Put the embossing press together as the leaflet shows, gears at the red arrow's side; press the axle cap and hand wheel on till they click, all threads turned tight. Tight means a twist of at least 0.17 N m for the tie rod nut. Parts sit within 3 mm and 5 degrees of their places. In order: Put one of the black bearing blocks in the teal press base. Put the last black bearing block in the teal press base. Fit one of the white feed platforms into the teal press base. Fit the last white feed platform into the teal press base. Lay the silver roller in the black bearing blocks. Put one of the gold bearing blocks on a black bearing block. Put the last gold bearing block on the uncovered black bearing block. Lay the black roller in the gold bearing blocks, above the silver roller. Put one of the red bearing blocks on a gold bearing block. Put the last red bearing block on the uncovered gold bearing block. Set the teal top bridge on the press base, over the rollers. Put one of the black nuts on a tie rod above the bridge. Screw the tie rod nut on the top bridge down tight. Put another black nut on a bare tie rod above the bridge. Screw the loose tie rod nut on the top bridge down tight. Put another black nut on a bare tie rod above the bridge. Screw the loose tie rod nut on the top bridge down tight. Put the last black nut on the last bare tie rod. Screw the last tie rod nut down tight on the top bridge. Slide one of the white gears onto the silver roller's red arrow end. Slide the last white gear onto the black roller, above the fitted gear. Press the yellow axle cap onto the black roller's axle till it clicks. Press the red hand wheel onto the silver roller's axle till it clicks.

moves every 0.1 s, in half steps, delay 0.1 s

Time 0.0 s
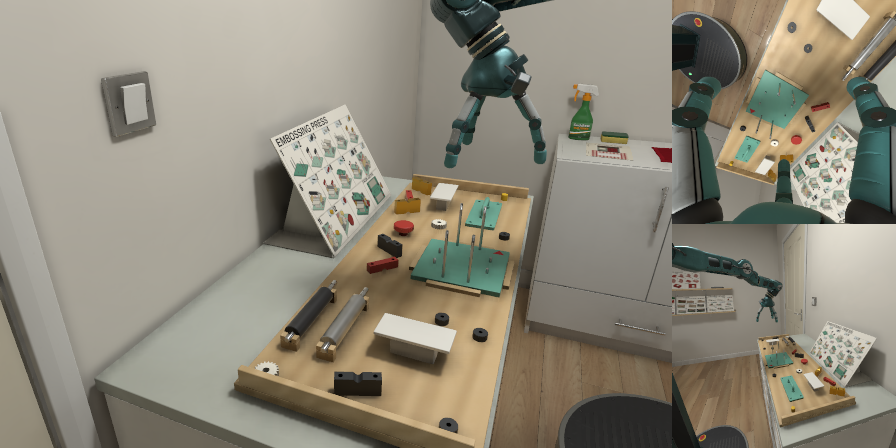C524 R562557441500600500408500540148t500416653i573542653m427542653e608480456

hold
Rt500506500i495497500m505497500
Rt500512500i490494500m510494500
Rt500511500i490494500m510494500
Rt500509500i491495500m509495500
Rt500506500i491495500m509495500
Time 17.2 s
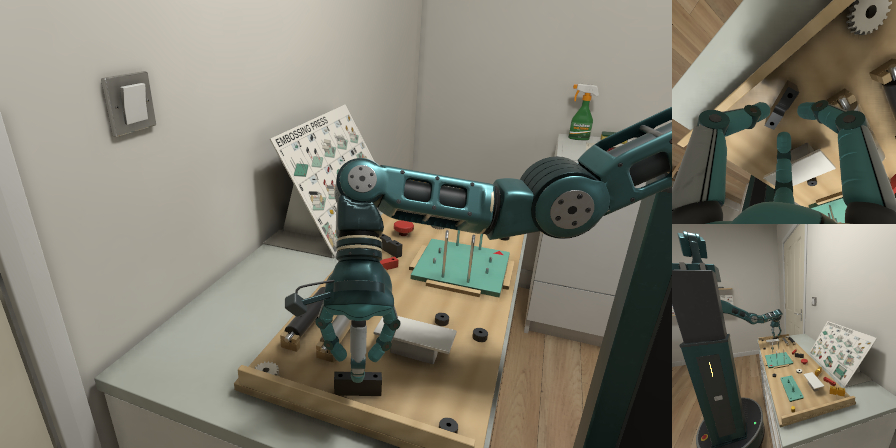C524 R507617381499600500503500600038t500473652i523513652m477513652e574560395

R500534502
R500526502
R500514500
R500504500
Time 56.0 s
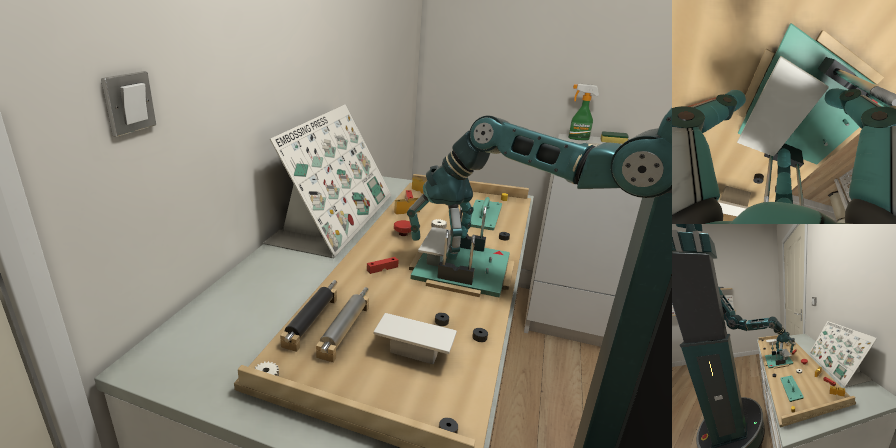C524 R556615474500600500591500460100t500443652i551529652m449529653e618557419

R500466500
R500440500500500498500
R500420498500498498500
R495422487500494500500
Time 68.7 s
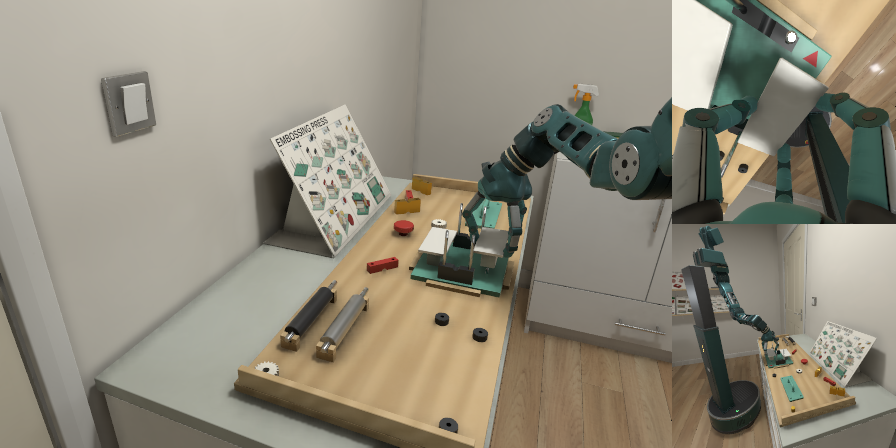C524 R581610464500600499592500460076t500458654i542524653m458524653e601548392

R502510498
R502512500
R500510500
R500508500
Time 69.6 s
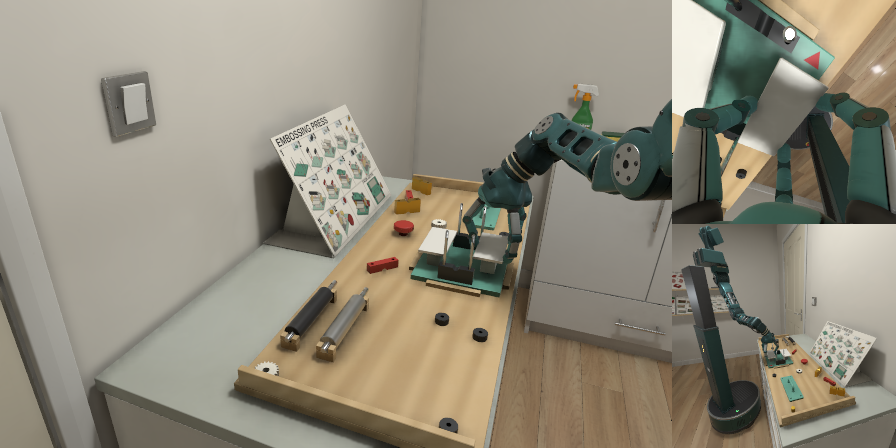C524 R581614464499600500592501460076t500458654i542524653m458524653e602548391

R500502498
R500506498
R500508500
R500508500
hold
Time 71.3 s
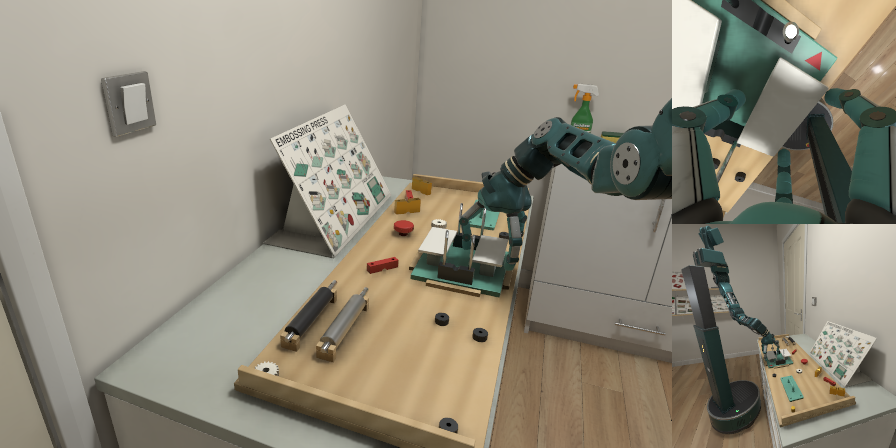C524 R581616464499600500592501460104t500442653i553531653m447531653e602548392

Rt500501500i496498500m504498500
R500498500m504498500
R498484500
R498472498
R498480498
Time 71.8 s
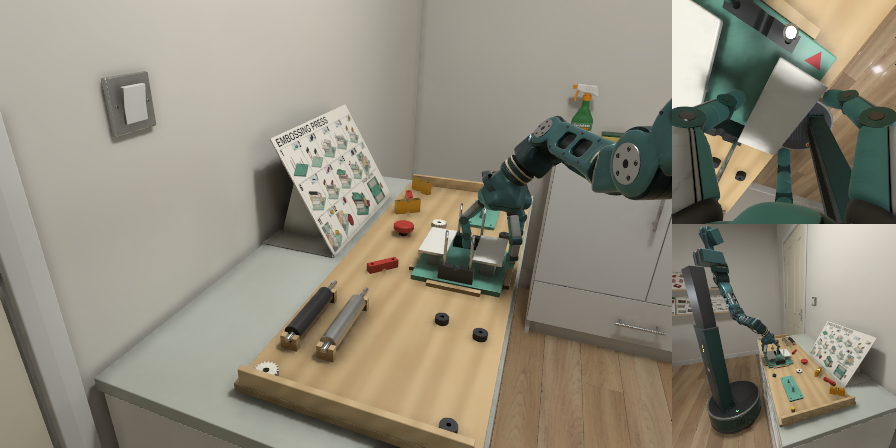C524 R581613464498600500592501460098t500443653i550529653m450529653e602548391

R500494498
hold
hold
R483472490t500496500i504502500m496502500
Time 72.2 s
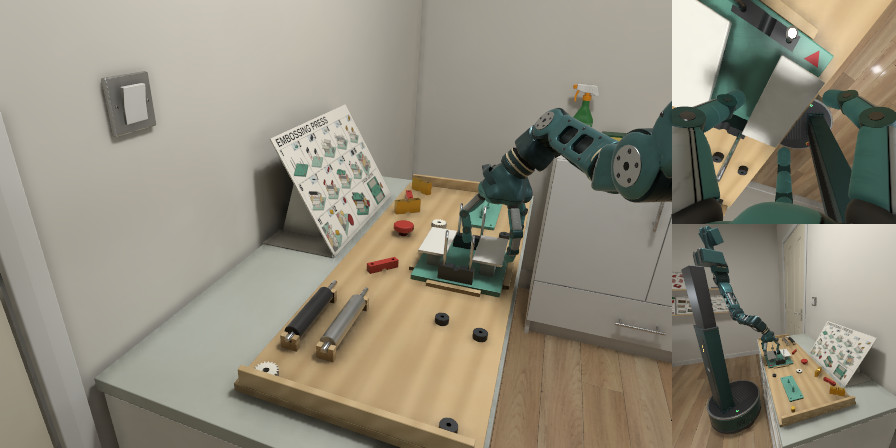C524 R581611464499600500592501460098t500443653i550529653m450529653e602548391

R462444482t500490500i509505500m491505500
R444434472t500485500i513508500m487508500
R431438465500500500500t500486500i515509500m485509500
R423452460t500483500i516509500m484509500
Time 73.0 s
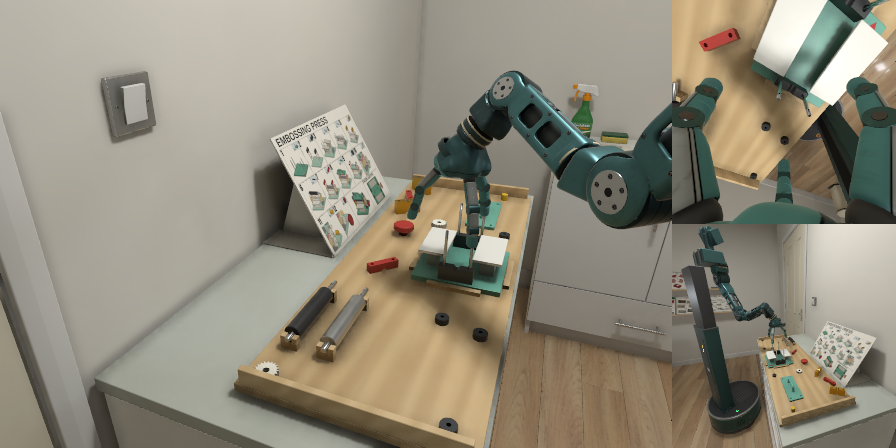C524 R550594448499600500592501460148t500416652i573542652m427542652e589553381

R404502453500500500500
R406506455
R408512455
R412522457500500500500
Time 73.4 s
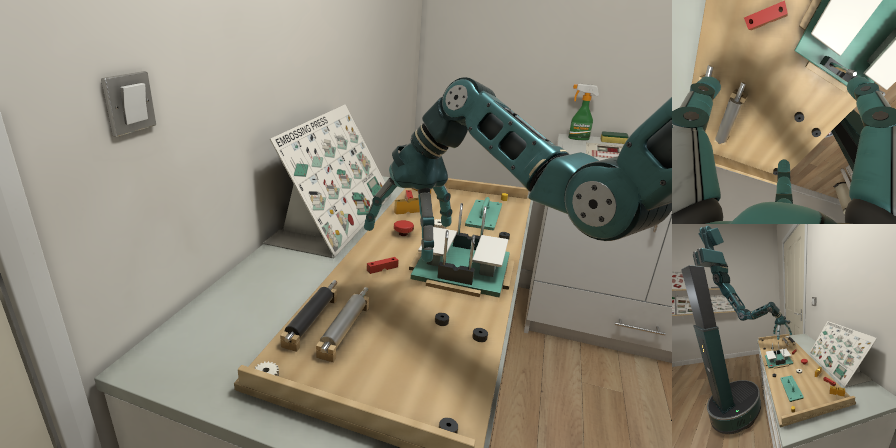C524 R529595438499600500592501460148t500415653i573542652m427542652e580554377

R414532457
R414536457
R412538455
R412538455
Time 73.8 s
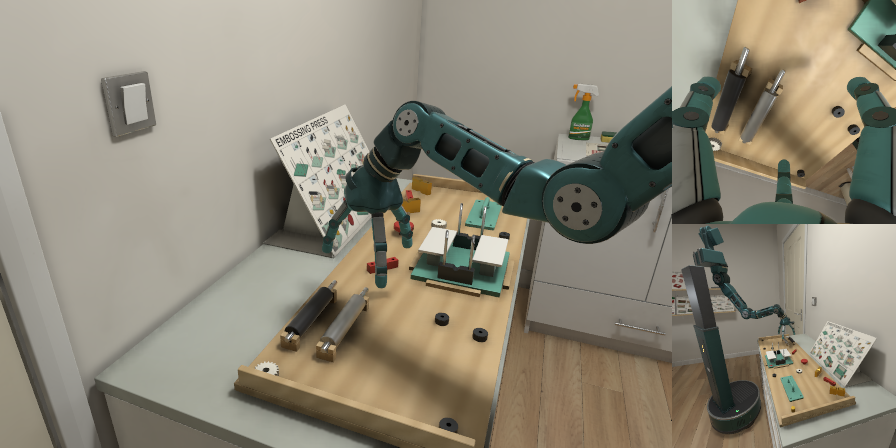C524 R510603428500600500592500460148t500415653i573542652m427542652e571552374

R416536458
R429530465
R444524472500500500500
R469512485
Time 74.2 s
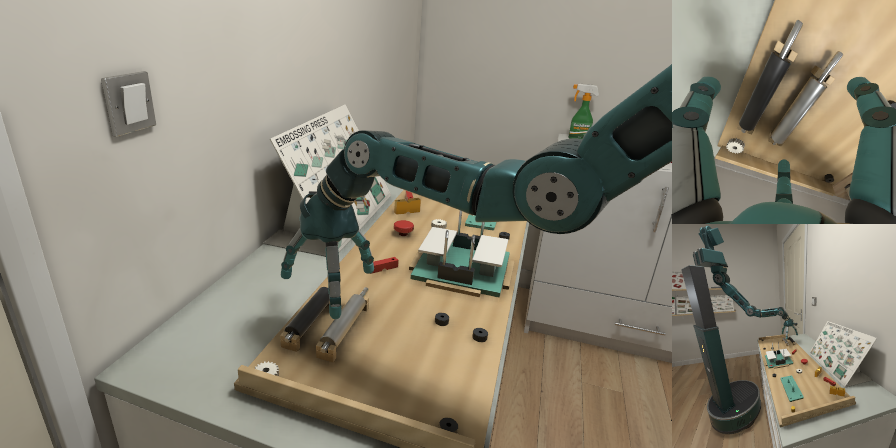C524 R494610420500600500592499460148t500415653i573542652m427542652e562547372

hold
hold
hold
hold
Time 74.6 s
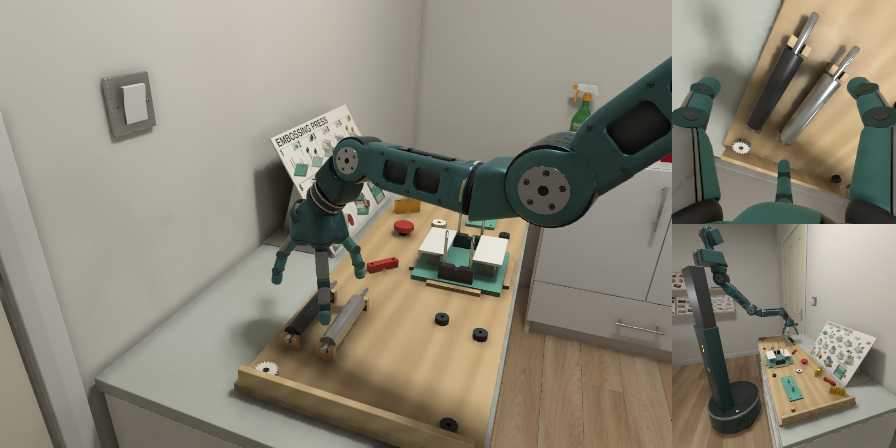C524 R493610420500600500592500460148t500415653i573542652m427542652e561546372

hold
hold
R500500502
R502500502
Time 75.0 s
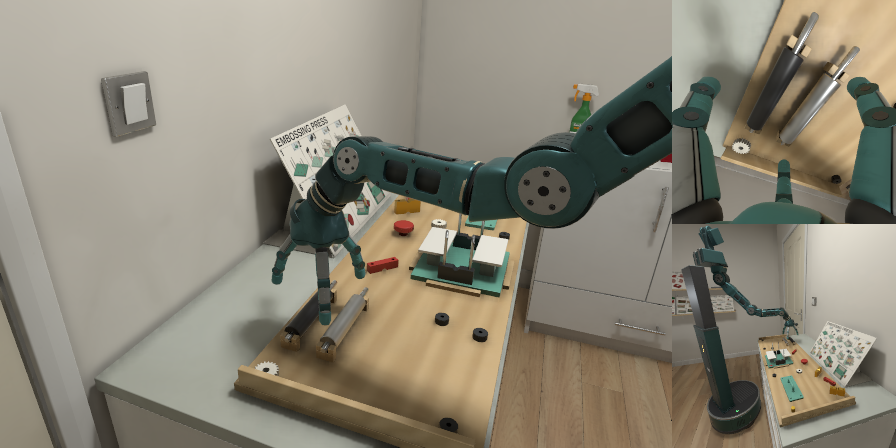C524 R493610420500600500592500460148t500415653i573542652m427542652e561546372

hold
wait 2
Ri507504497m493504497
hold
hold
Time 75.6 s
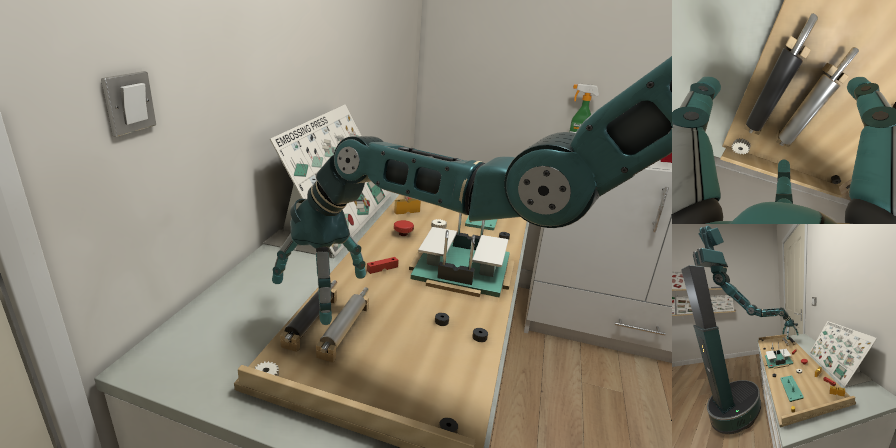C524 R493610420500600500592500460148t500415653i576544651m424544651e561546373

Ri502501499m498501499
hold
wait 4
R500514500
R500530500
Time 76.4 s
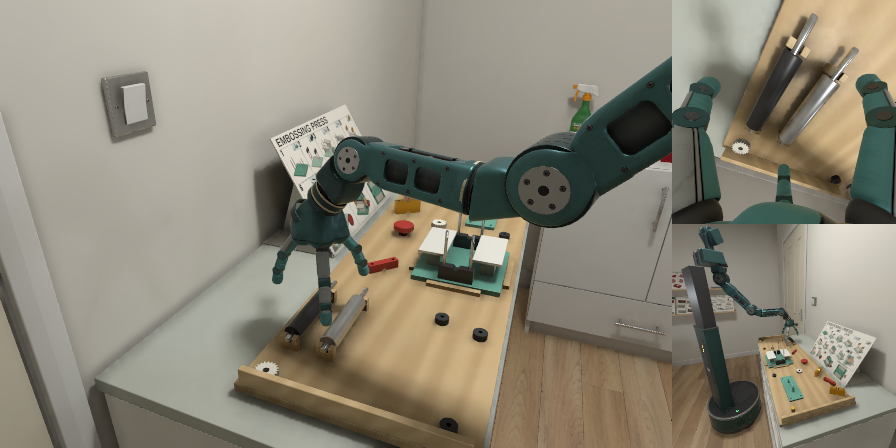C524 R493611420500600500592500460148t500415653i579546649m421546649e561546373

R500542498502500500500
R500546500
R500538500
R500524500
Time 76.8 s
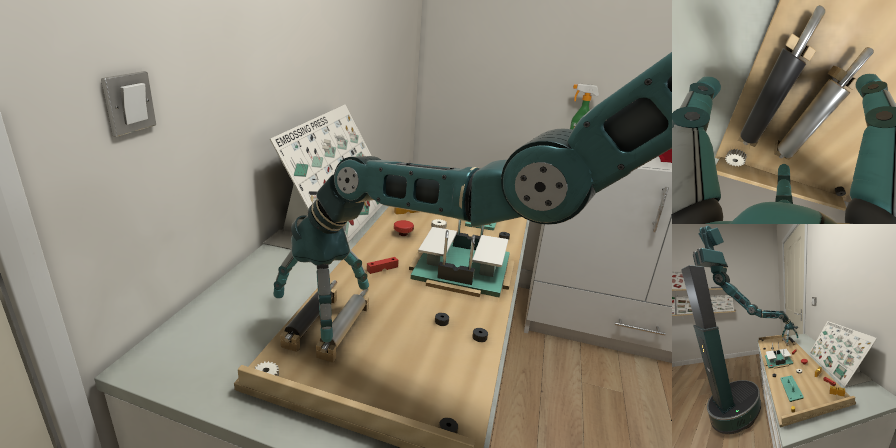C524 R493619420500600500592500460148t500415653i579546649m421546649e560545373

R500512500
hold
hold
R500500498m502499501
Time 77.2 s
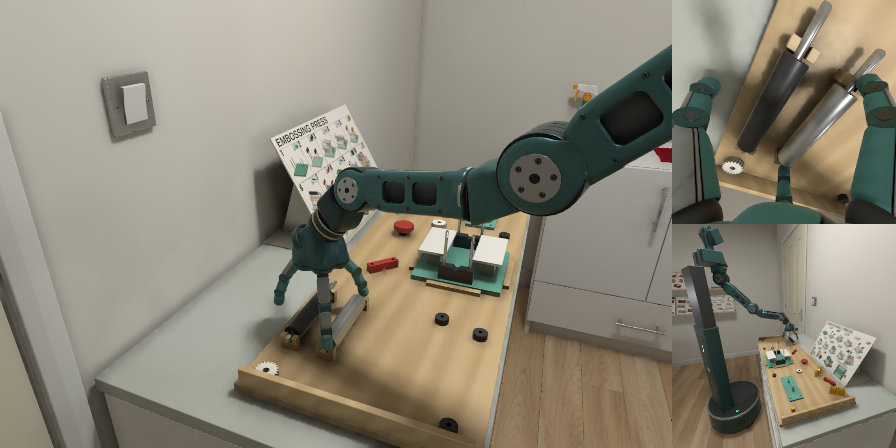C524 R493622420500600500592500460148t500415653i580546649m420546649e558544374

R500496498i499499500
Rm503498501
hold
Rm501499500
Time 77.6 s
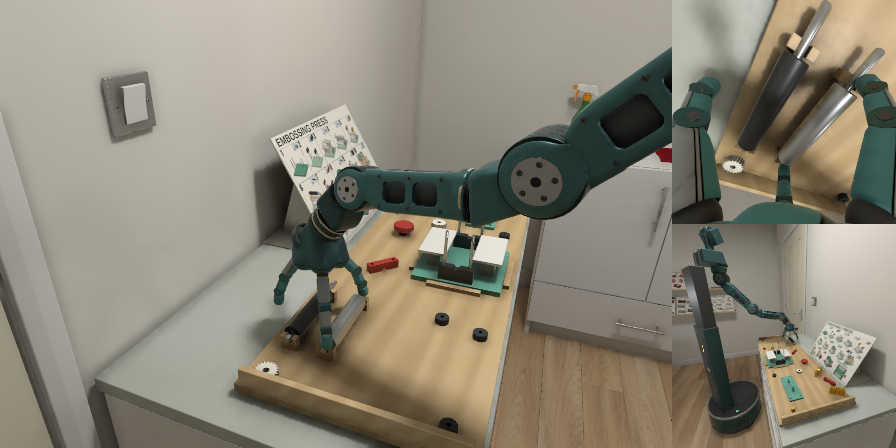C524 R493621420500600500592500460148t500415653i578545649m422545650e559544374

Ri501500500m499500500
Ri493496503m504498502
Ri492495503m508495503
hold
Ri492496502m509495503
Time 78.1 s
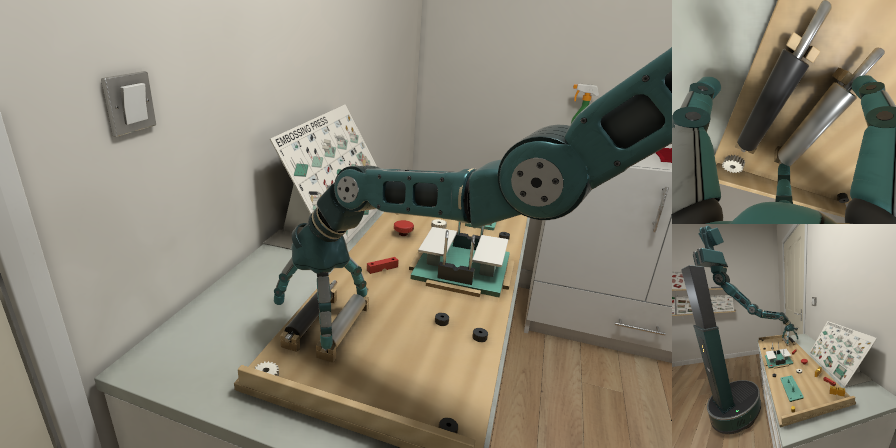C524 R493621420500600500592500460148t500416653i575543651m424544650e559544374

Ri492495502m510494503
Ri491495502m511493503
Ri489493503
Ri487492503
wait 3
R498500500
hold
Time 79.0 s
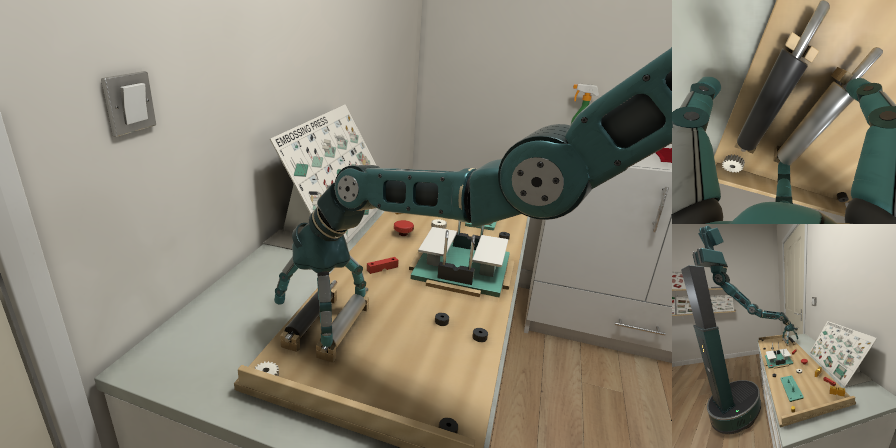C524 R493621420500600500592500460148t500416653i571541651m427542651e559544374

hold
Ri489494502m510494502
hold
hold
Ri488493503
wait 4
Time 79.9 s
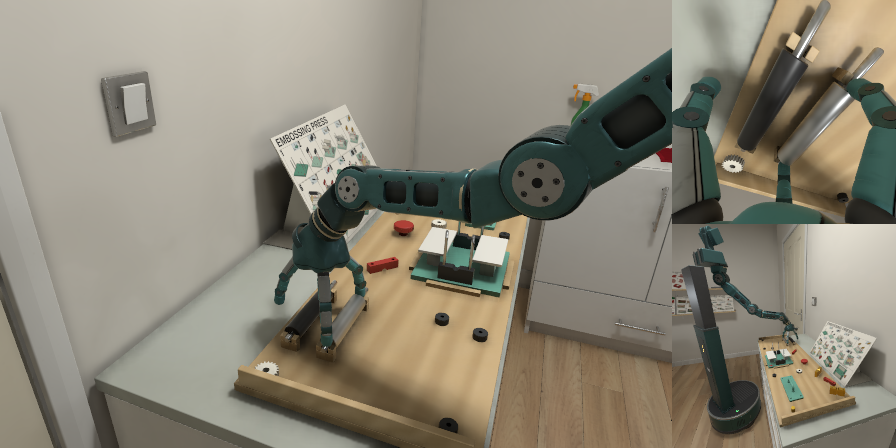C524 R493621420500600500592500460148t500416653i571541650m427542650e559545374

hold
R498498500
R498494500
R500486500
R500478500
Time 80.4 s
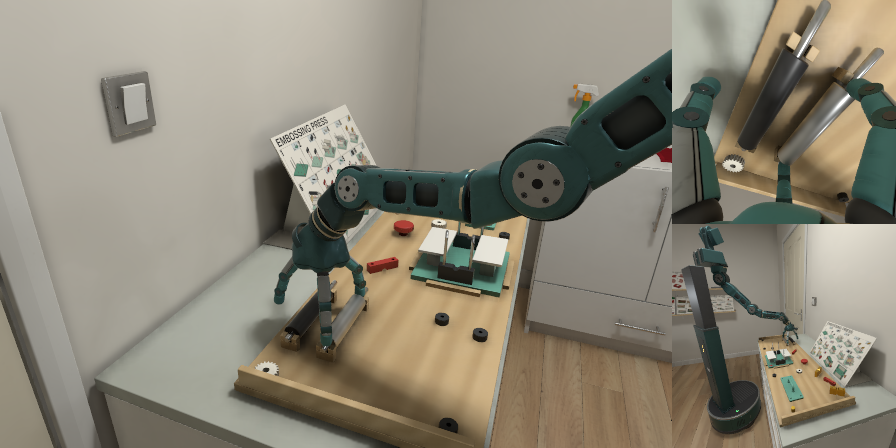C524 R493620420500600500592500460148t500416653i571541650m428542650e560545373

R502470502
R502468502
R500476500
hold
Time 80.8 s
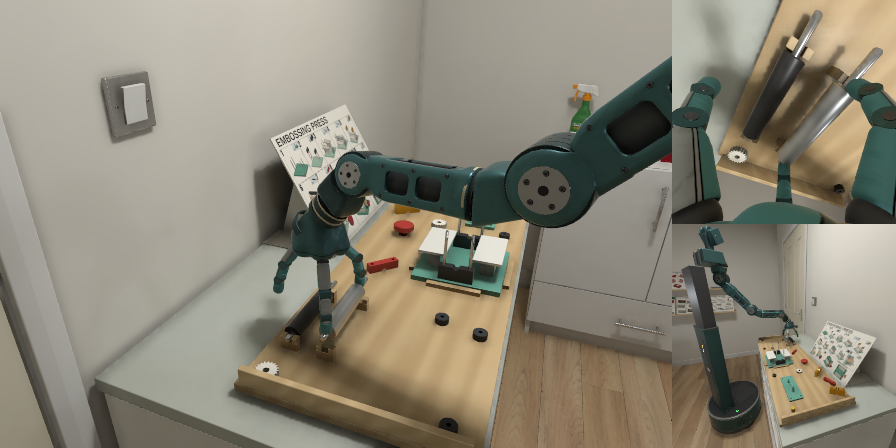C524 R493615420499600501592501460148t500416653i571541650m427542650e561546372

hold
hold
hold
R502496500
R507486507
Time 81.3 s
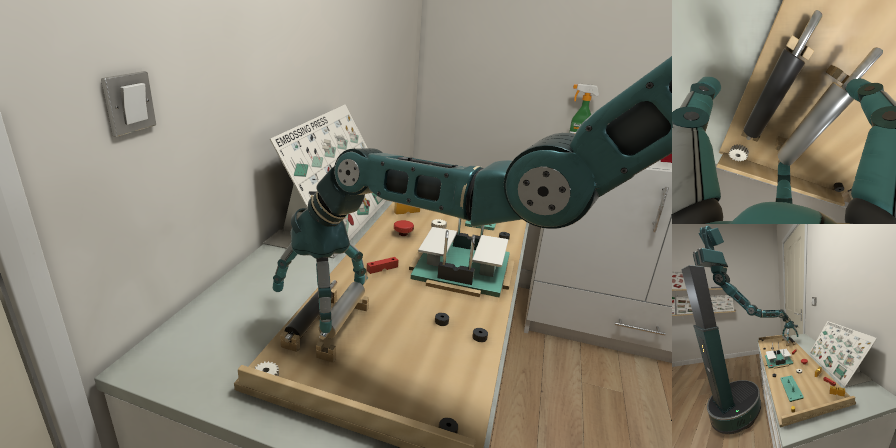C524 R493614420500600501592501460148t500416653i571541650m427542650e561546372

R521468516
R535450530
R550438541498500498500
R559430550
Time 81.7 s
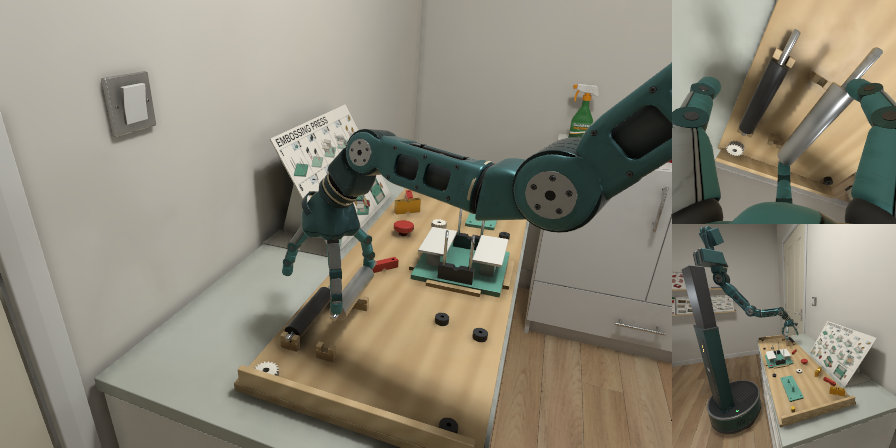C524 R500605426500600501592501460148t500416653i571541650m427542650e565548374

R563430554
R561430554
R561430554
R563430554
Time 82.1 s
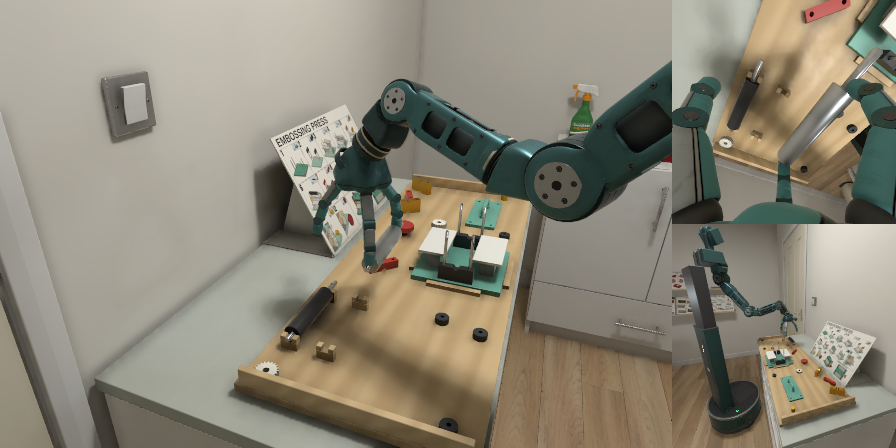C524 R512592437500600500592500460148t500416653i571541650m427542650e569548379

R563430554500498498500
R563430554
R561430554
R561432552
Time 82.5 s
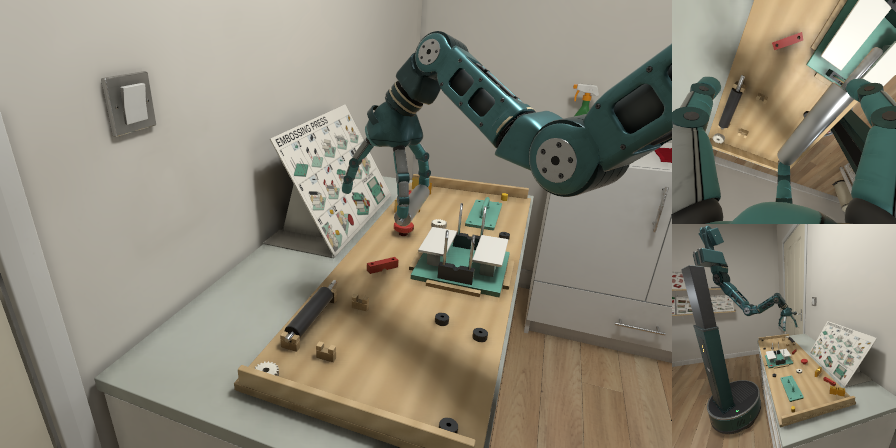C524 R526577449500600501592500461148t500416653i571541650m427542650e574544388

R561430552
R563430554
R563430554
R563430552
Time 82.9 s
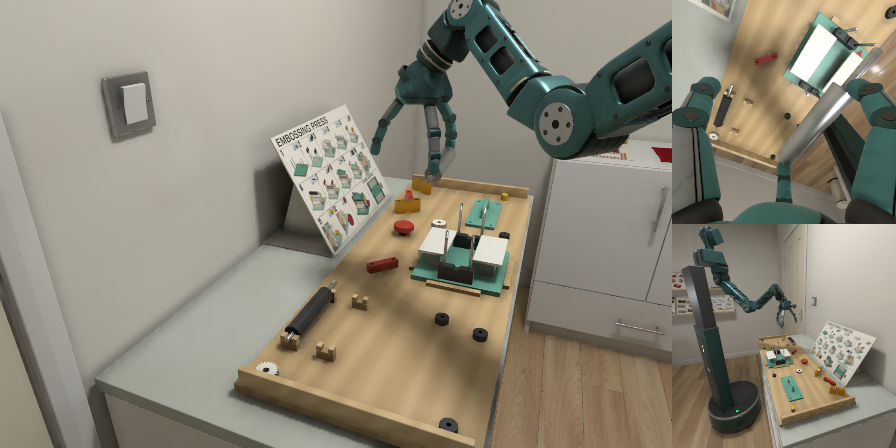C524 R541560463500600501592500461148t500416653i571541650m427542650e579533401

R563430552
R558438548
R546446539
R530462525
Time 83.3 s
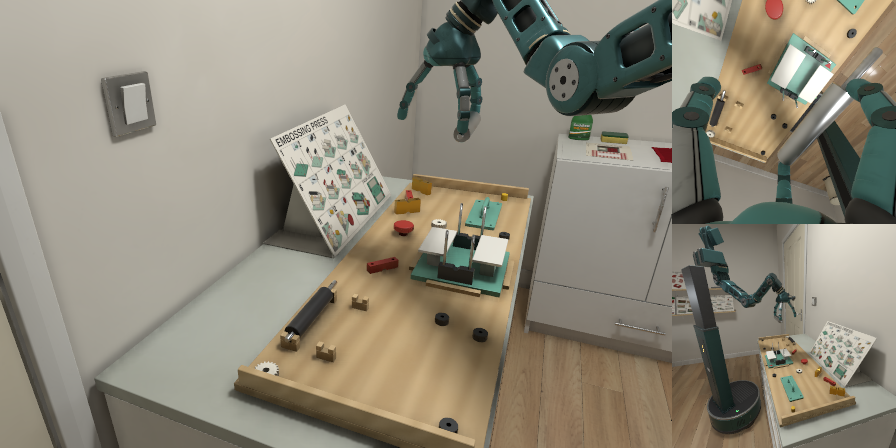C524 R554547473500600500592500461148t500416653i571541650m427542650e585522411

R513482509
hold
hold
hold
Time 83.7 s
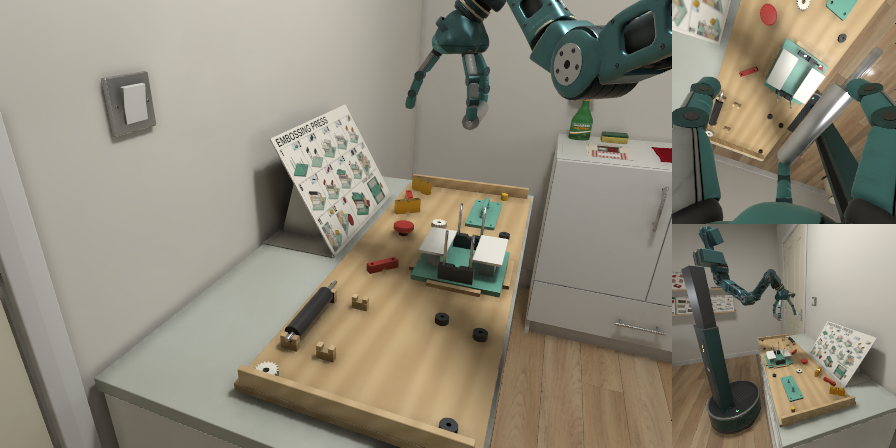C524 R555545475500600500592500461148t500416653i571541650m427542650e586520412

R500498500500500500500
R500500500
R500508500e500510500
R500520498e500522500
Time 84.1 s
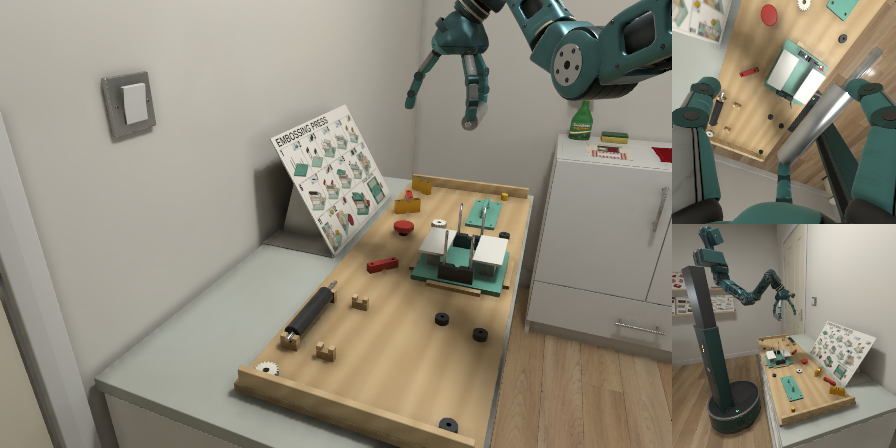C524 R555546475500600501592500461148t500416653i571541650m427542650e586521412

R500530498e500532500
R500538498e500540500
R500548498e500546498
R500548500e500544498
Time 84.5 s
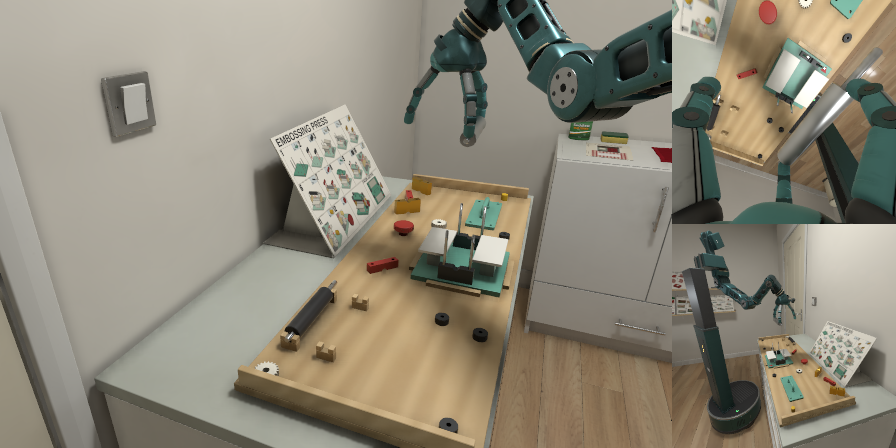C524 R555555475500600501592500461148t500416653i571541650m427542650e586530412

R500540500e500540500
R500540498e500542500
R500540498e500542500
R500540498e500540500
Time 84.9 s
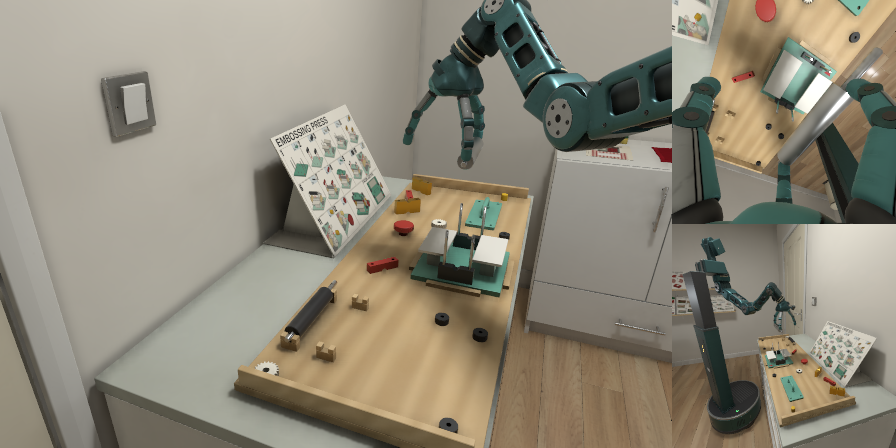C524 R555566475500600501592500461148t500416653i571541650m427542650e586540411

R500534500e500536502
R502538498e500540500
R502536498e500540500
R500538498e500540502
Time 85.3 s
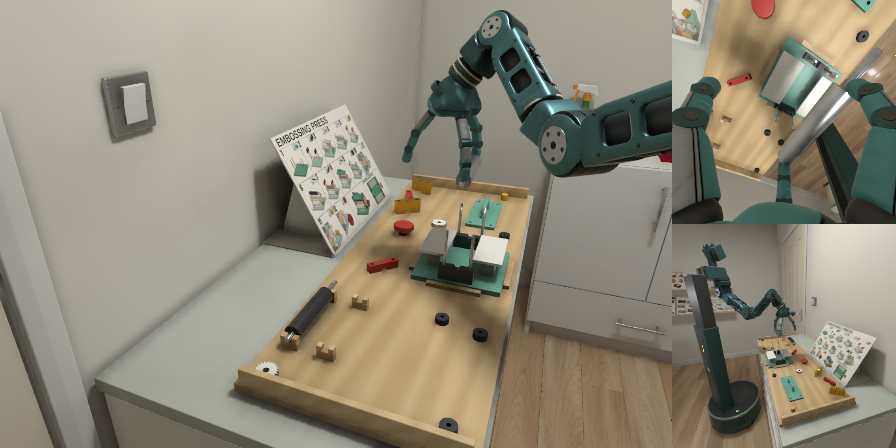C524 R555574475500600501592500461148t500416653i571541650m427542650e586547411

R500538500e500540502
R500540500e500542500
R500540500e500542500
R500540498e500542500
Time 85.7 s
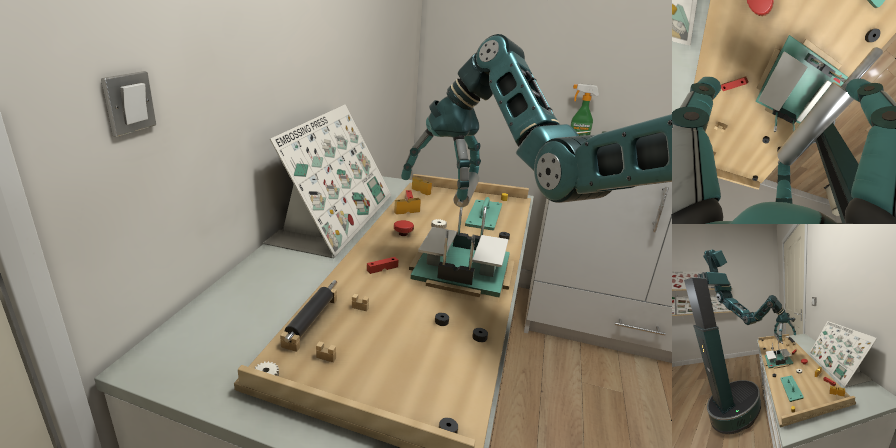C524 R555584475500600501592500461148t500416653i571541650m427542650e586559412

R500534498e500538502
R500522498e500528504
R500508498e500516500
hold
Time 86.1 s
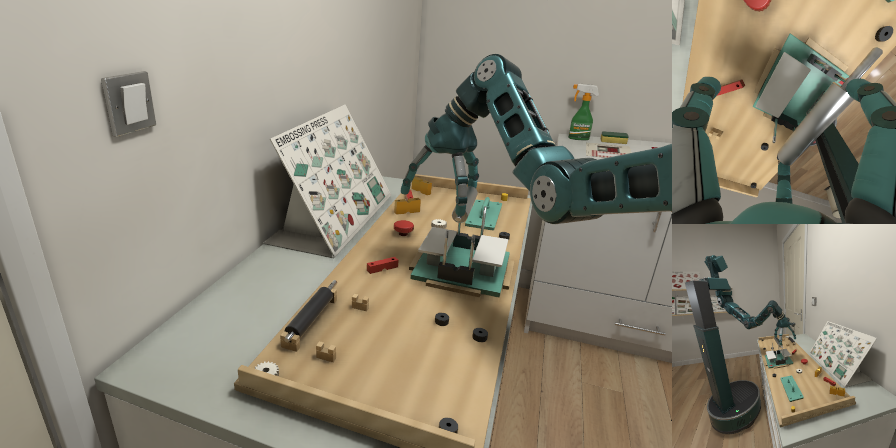C524 R555590475500600500592500461148t500416653i571541650m427542650e586565412

hold
hold
R500500500
hold
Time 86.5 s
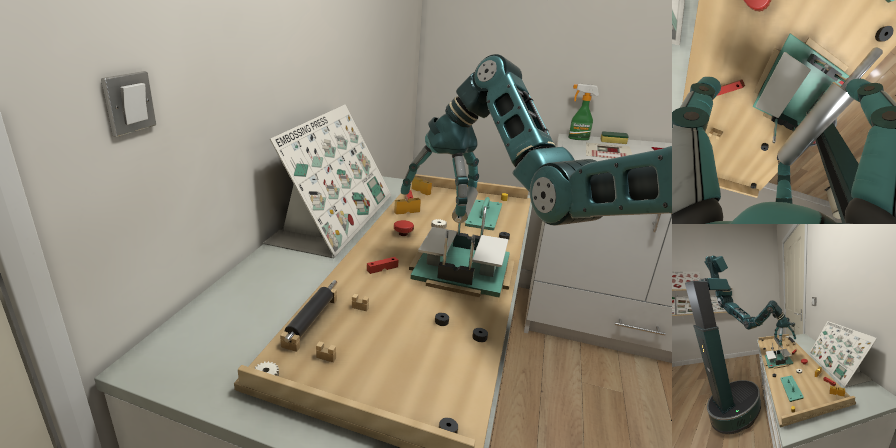C524 R555590475500600501592500461148t500416653i571541650m427542650e586565412

R502508498
R508524497
R510546497500502500500
R506566499
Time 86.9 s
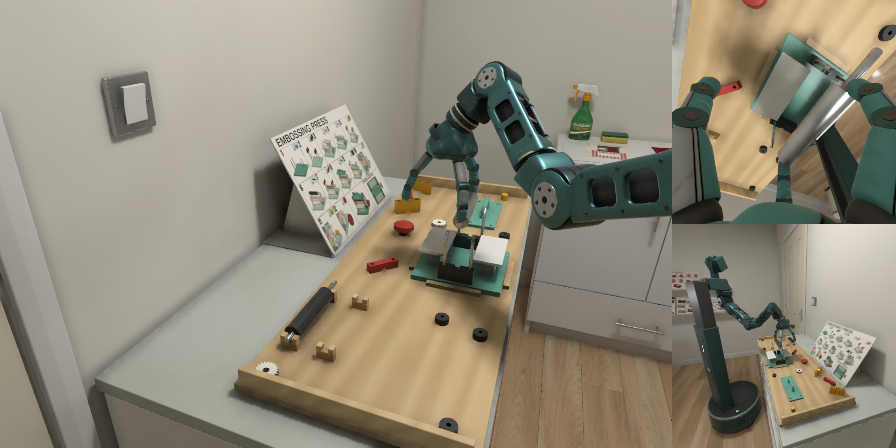C524 R556596474500600501592501460148t500416653i571541650m427542650e587569410

R504572498
R502562498
R500540498
R500516498
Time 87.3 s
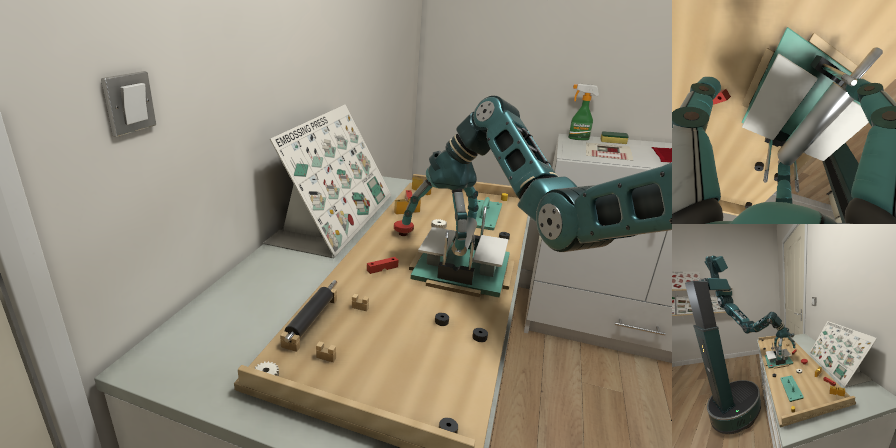C524 R557609474500600500592501460148t500416653i571541650m427542650e588575407

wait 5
R500496498
hold
hold
hold
R500502500
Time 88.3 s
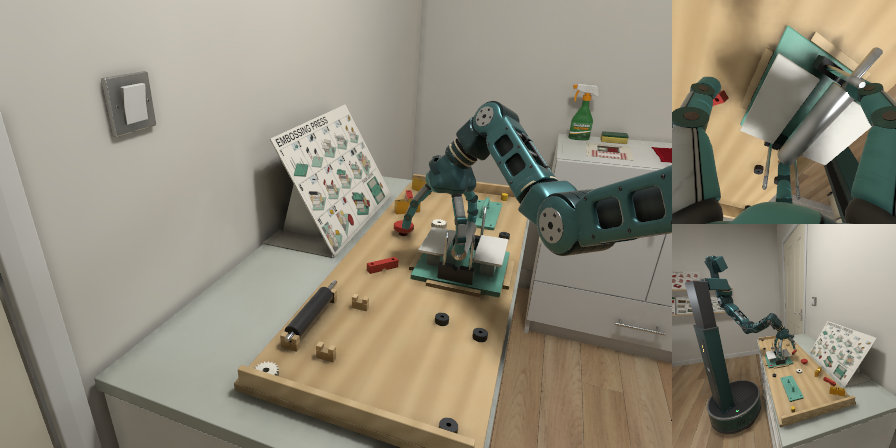C524 R557610474500600501592501460148t500416653i571541650m427542650e588575406

R500506498
R500508498
R500508498
R500508498
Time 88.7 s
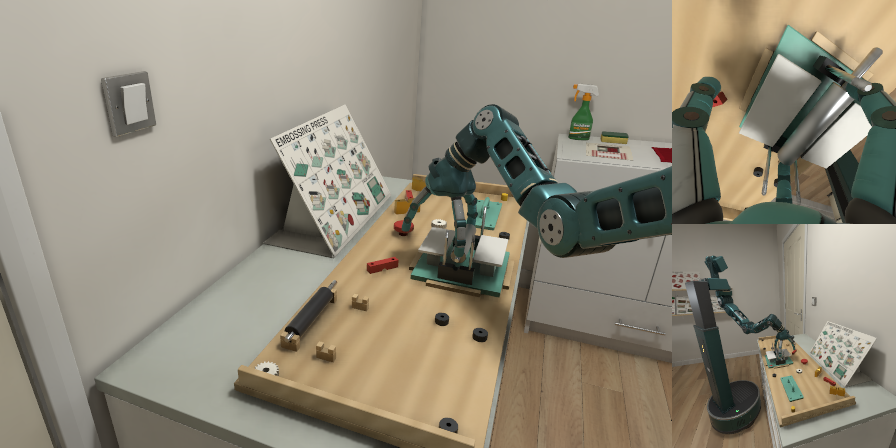C524 R557611474499600501592501460148t500416653i571541650m427542650e588576406

R502508498
R502504500
R500500500
hold
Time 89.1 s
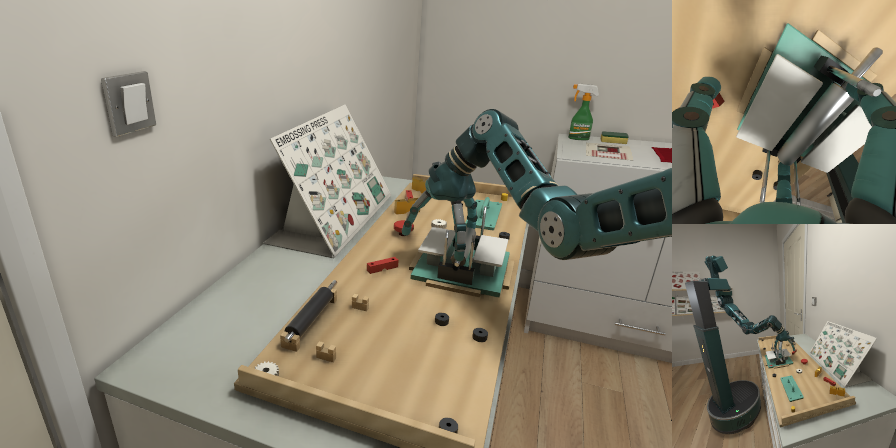C524 R557613474500600501592501460148t500416653i571541650m427542650e588576406

hold
R500502498
R500506498
R500508500
R500506500500500498500
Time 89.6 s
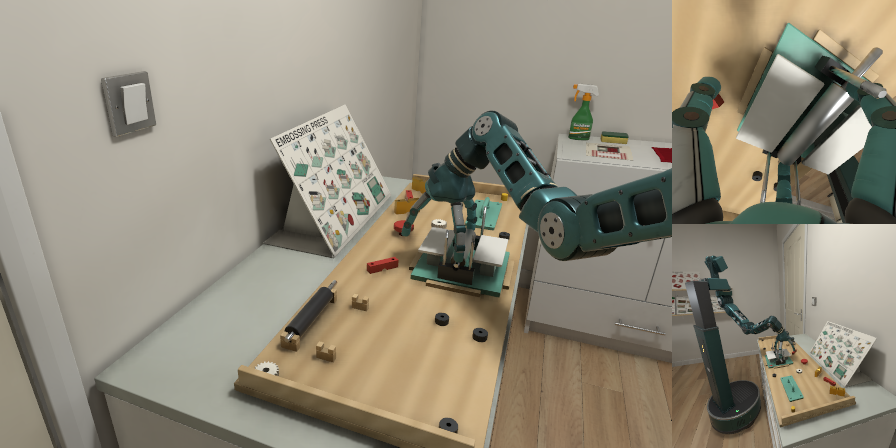C524 R557615474499600501592501460148t500416653i571541650m427542650e588577405

hold
hold
hold
Ri511506496m491505496
Ri514508494m486508492
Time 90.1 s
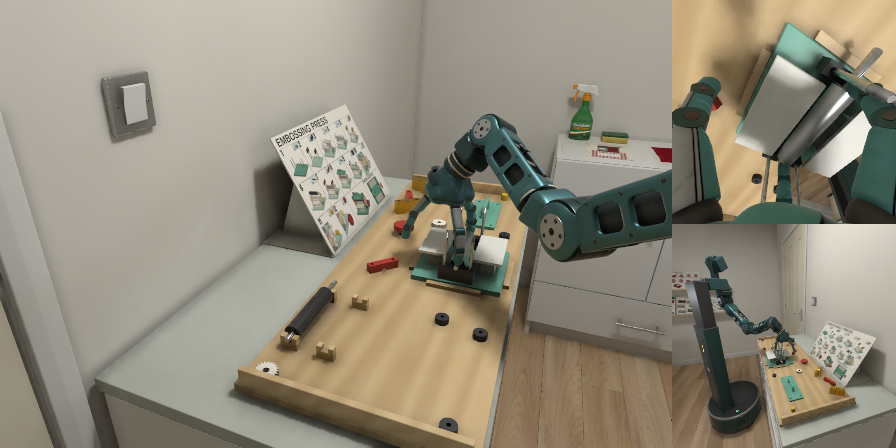C524 R557615474500600501592500460148t500416653i571541650m427542650e588577405

Ri517510491m484509491
R502502498500500500500i507504497m492504496
Ri498499502m502499503
R500502500i494497505m507496506
